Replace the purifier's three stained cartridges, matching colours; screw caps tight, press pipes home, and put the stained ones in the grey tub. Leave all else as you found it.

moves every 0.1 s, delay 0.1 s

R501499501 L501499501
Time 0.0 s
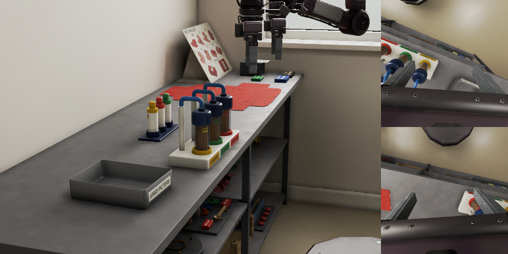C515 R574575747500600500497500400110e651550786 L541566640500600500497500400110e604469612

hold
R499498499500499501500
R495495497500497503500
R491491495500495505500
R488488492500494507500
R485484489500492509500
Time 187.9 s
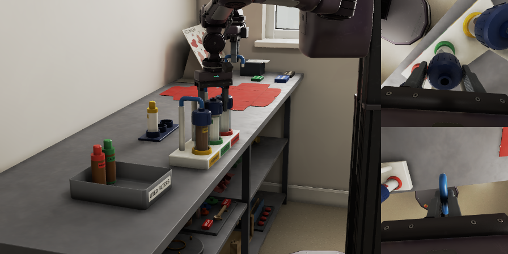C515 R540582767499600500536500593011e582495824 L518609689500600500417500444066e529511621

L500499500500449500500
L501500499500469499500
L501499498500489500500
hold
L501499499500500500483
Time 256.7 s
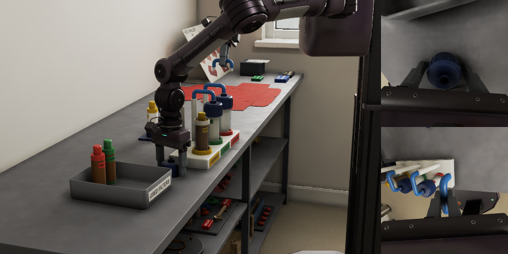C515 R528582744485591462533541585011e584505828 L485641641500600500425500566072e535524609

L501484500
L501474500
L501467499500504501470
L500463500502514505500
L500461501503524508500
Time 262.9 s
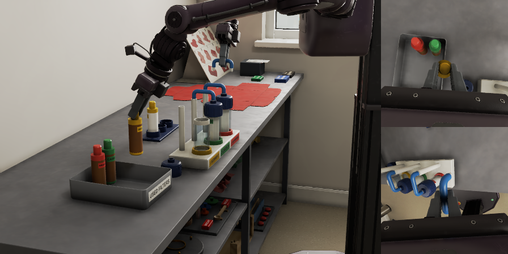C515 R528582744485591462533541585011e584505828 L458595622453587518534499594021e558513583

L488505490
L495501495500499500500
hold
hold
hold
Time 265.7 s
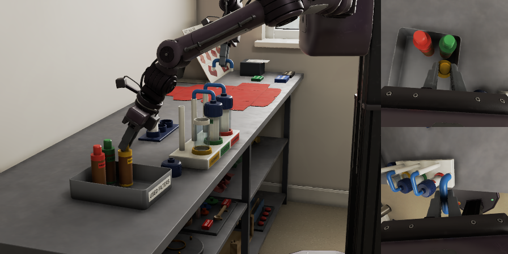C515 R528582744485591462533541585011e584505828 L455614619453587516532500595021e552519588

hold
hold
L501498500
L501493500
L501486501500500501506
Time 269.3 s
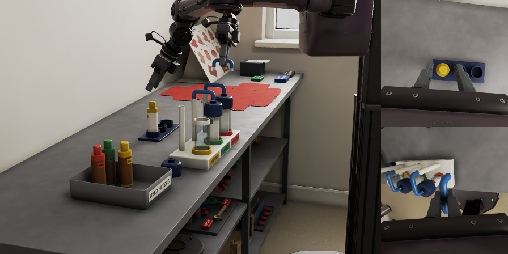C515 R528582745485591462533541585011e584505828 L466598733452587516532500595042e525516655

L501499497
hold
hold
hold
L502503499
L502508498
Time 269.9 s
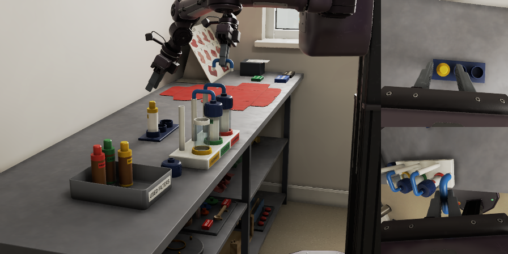C515 R528582745485591462533541585011e584505828 L466598732452587516532500595042e525517654

L501517498
L501523498
L502523499
L501519499
L501514499
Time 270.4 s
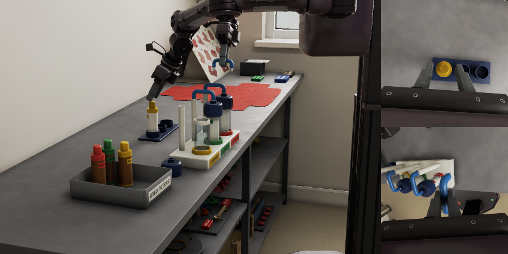C515 R528582745485591462533541585011e584505828 L466609732453587516532500595042e525523656

L501509499
hold
L502500499
L502499499501499500474
hold
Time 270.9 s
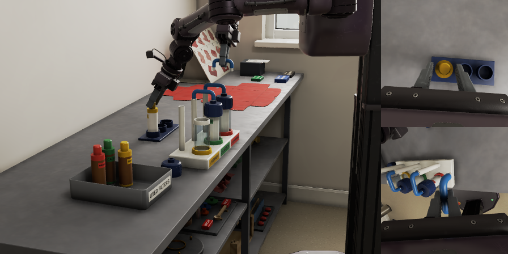C515 R528582745485591462533541585011e584505828 L466613732452587516532500595042e526524656

L501499499500500500500
hold
hold
hold
hold
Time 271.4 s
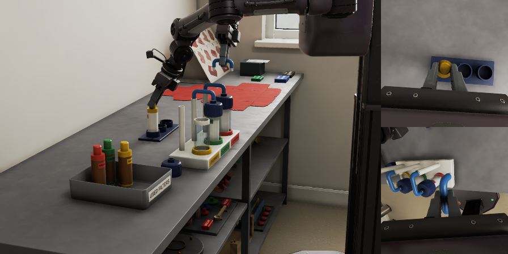C515 R528582745485591462533541585011e584505828 L466613732453587516532500595021e526524656

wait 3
L501493498
L501484498e500489502
L501473498500501500500e498483498
L504465495500502500500
L510462485500503500500
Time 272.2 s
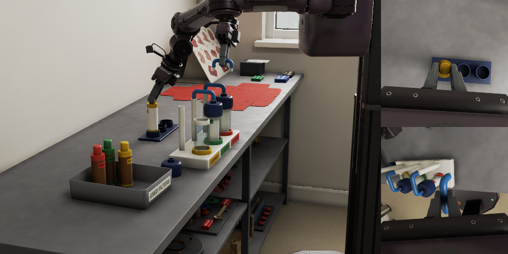C515 R528582745485591462533541585011e584505828 L466605732453587516533500595021e525518653

L517463474500504500500
L522468465500504500500
L525473460500504499500
L526475458500505499500
L527476458500505500500
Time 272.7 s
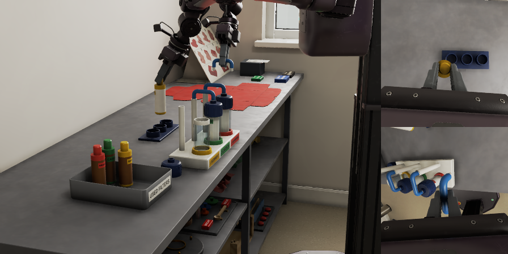C515 R528582744485591462533541585011e584505828 L477587715454587520540500592021e527507629

L527477459500504500500
L527477459500504499500e521489457
L526477459500504499500e526489455
L526476458500504500500
L527476459500504500500
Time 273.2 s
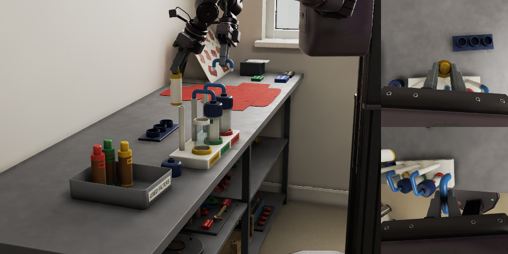C515 R528582745485591462533541585011e584505828 L490574692456587524547500588021e541501603

L527476459500504500500
L526477458500505500500
L526481459499505499500
L523498465500505499500
L518514473500505500500
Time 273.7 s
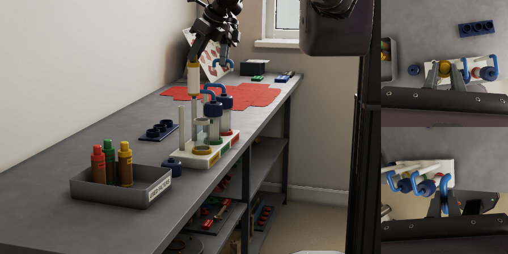C515 R528582744485591462533541585011e584505828 L504563670458587527555500584021e563505582

L511519484500504500500
L504515494
L502509500500501500500
hold
hold
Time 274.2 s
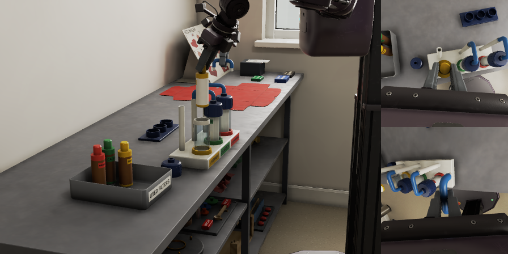C515 R528582744485591462533541585011e584505828 L508571664460587530559500581021e568510578

hold
L500505499
L500513499
L500518500
L500520500e497504501
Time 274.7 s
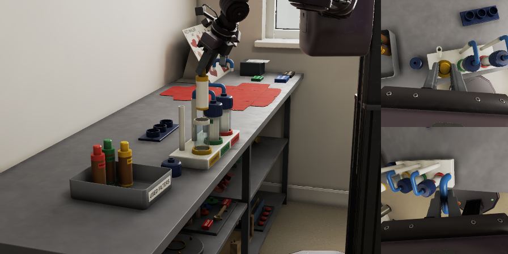C515 R528582744485591462533541585011e584505828 L507575664460587529559500581021e568512578

L501519500e498501501
L501518500e498502501
L501521500e497506501
L501526500e496509501
L501531500
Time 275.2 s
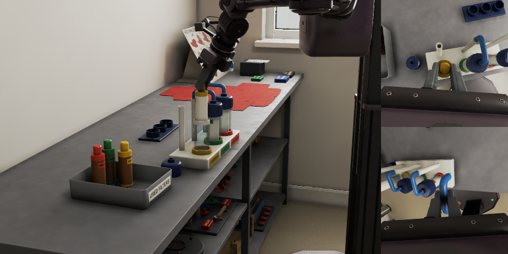C515 R528582744485591462533541585011e584505828 L507587664460587529559500581021e567514578

L501533500
L502531499
L502526499
L501519500
L501512501
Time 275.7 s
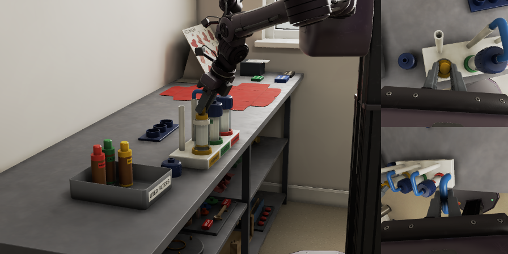C515 R528582744485591462533541585011e584505828 L507603664460587529559500581021e565519579

L501506500
hold
hold
L502500500500501500521
hold
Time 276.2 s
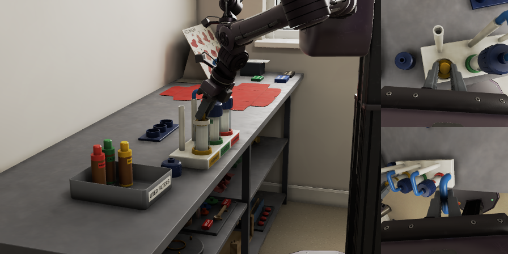C515 R528582744485591462533541585011e584505828 L507606664459586530559500581021e565520579

hold
hold
hold
hold
hold
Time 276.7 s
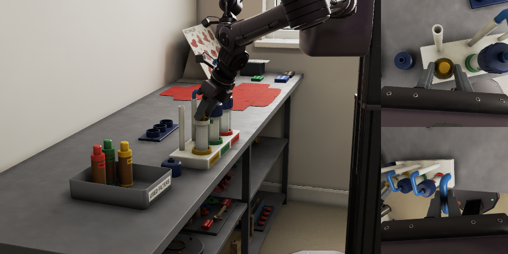C515 R528582744485591462533541585011e584505828 L507606664460586530559500580042e565520579

hold
L500496500
L500490500
L501483499500497498538
L501475498501493496500
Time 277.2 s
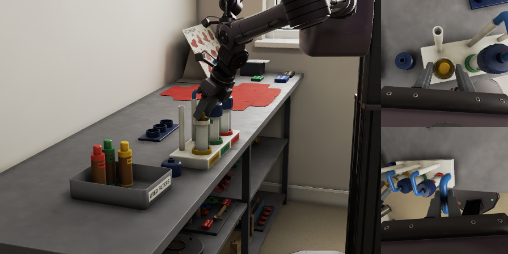C515 R528582744485591462533541585011e584505828 L507603664460587530559499581042e565519579

L497474496502486492500
L491480490503479488500e485486509
L484491483503474486500
L478504476502472486500
L474512473502472487500
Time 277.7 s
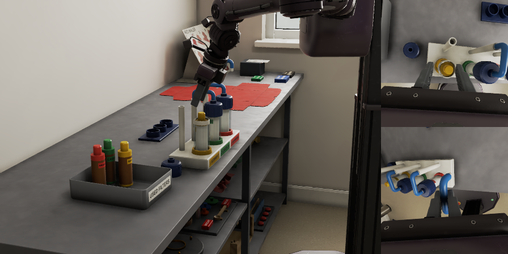C515 R528582744485591462533541585011e584505828 L502594659469593521525487596052e560514582

L473515472501472487500
L476517474501472487500
L480521478501472487500
L484525482500472488500
L489529486498471490500
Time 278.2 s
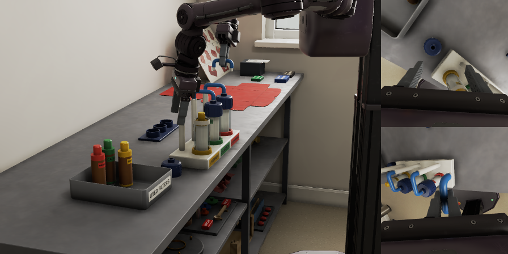C515 R528582744485591462533541585011e584505828 L488605645485598510468486594080e549517590

L494532490496472491500e477510523
L498533494496474492500
L501529498497479494500
L502520499498486496500
L502509499499492498500
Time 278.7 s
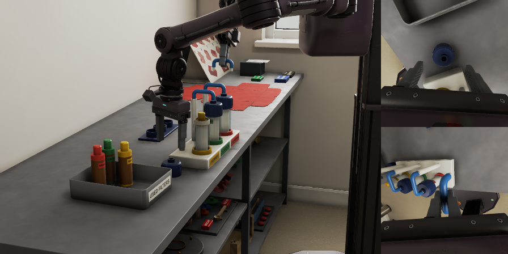C515 R528582744485591462533541585011e584505828 L485622641499600501428499569080e540523600

hold
L501500500
hold
hold
hold
hold
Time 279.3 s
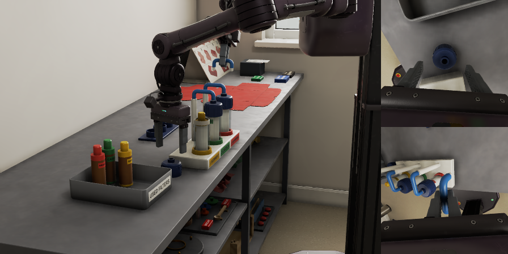C515 R528582744485591462533541585011e584505828 L485623641500600500425500566080e540524600

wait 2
L501504500
L501510500
L501517500
L501522500
L501524500
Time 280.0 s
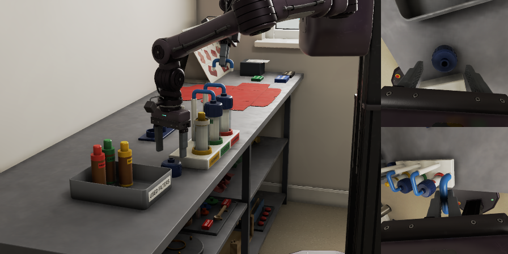C515 R528582744485591462533541585011e584505828 L485629641500600500425500566080e539527602

L501521500
L501517500
L501513500
L501509500
L502507500
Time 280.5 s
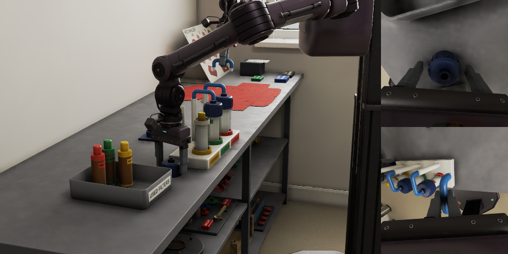C515 R528582744485591462533541585011e584505828 L485639641500600500425500566080e538532605

hold
hold
L500499500500500500472
hold
hold
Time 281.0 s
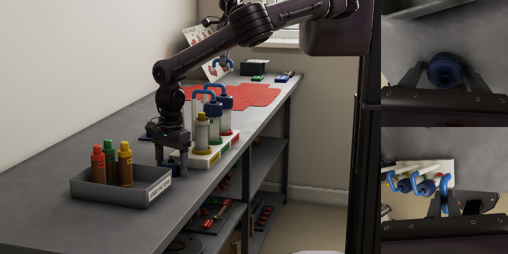C515 R528582744485591462533541585011e584505828 L485641641500600500425500566080e538533605

hold
hold
hold
hold
hold
hold
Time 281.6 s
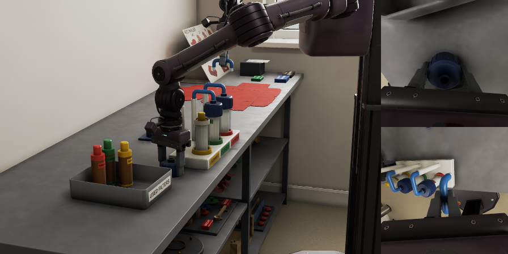C515 R528582744485591462533541585011e584505828 L485641641500600500425500566056e538533605

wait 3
L501494499500500500492
L501487499500498500500
L501476500500493500500
L502466501500487500500e500485495
L501458500500482500500
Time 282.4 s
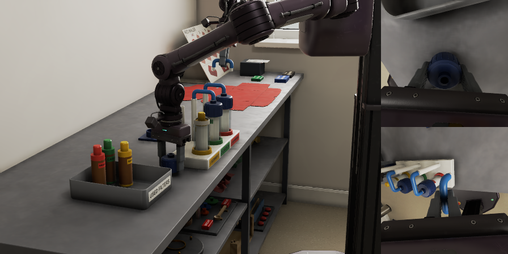C515 R528582744485591462533541585011e584505828 L485633641500600500420500560056e539528602

L502454501500480500500
L506453505500478500500e501476495
Re498497499 L511455510500477499500e500468499
L518461518500476499500e499467503
L525469524500476499500e499471505
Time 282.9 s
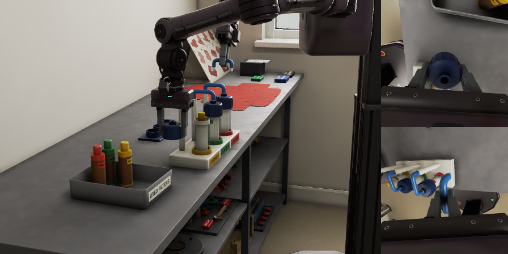C515 R528582744485591462533541585011e584504828 L488609645500600500403500523055e541513599

L529476529500477500500e499474506
L531481531500479500500e497481509
L529485529500481499500e496486509
L525488525500483499500e496489508
L518491517500488500500e496494508
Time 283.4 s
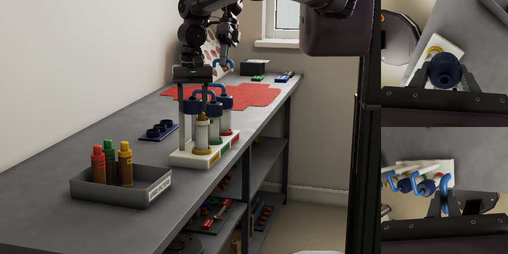C515 R528582744485591462533541585011e584504828 L504598660500600500401500483055e541503602

L512494510500493500500
L506497505
hold
hold
hold
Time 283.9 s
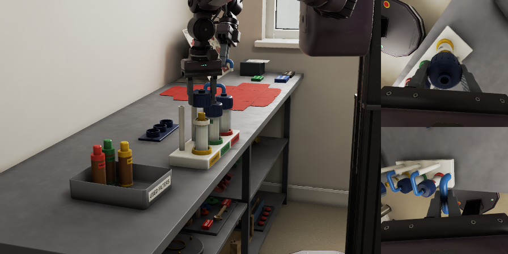C515 R528582744485591462533541585011e584504828 L508596664500600499403500474055e540502603

hold
L501504499
L501510500501499500500
L500516500
L500518499
L501517499
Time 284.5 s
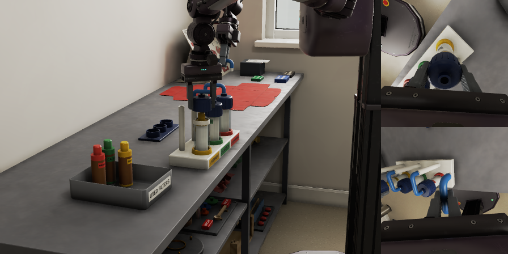C515 R528582744485591462533541585011e584504828 L508601664501600500404501474055e539506603

L501514500
L501510500
L501507500
L501504499
hold
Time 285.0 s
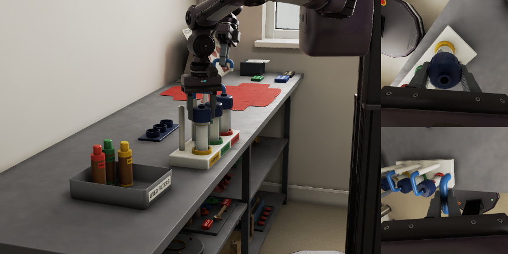C515 R528582744485591462533541585011e584504828 L508607664500600500404500474055e538508604

hold
hold
hold
L501502499500521500500e498494505
L501503499500543500500
L500503499500550500500
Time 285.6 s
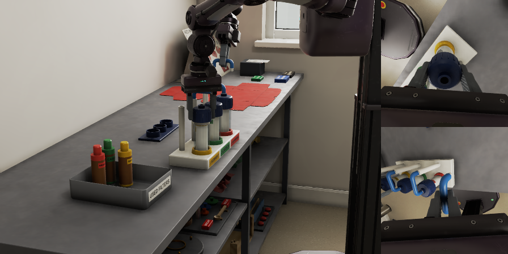C515 R528582744485591462533541585011e584504828 L508607664500600500400500495055e538506605

L500503499500550500500
L500503499500551501500e498491506
L500503500500551501500
L500503500500551500500
L500503500501551500500
